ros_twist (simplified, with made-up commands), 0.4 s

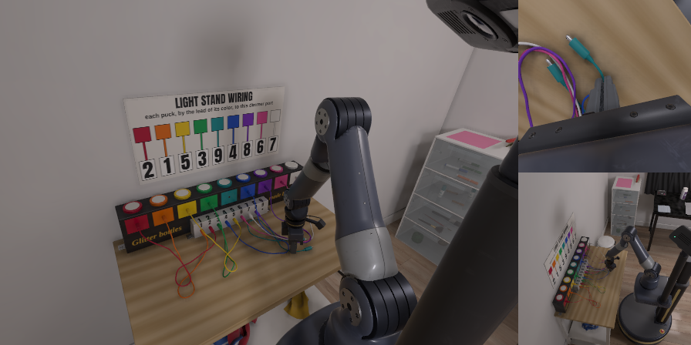R 421 -118 17, -4 -5 -100, -83 55 0, 2. Base. Camera -84 386 712, 73 -49 -49, -53 -85 5

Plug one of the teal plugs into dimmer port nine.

twist: {linear: {x: -0.028, y: 0.010, z: -0.002}, angular: {x: 0.00, y: 0.00, z: 0.00}}
gripper: {position: 0.020}
cmd_vel: {linear: {x: 0.000, y: 0.000}, angular: {z: 0.000}}
